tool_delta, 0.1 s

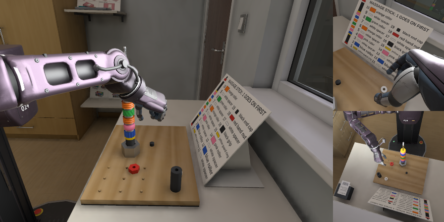R -36 241 492, -10 92 39, 97 0 23, 28, tips 13 11 104, 13 67 106, 5 36 63, -8 34 55, -18 33 50. Base. Camera 472, 1 41 91, 100 -2 0

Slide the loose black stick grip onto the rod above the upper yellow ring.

R454520522494499513499t500500500i500500500m500500499r500500499l500500500
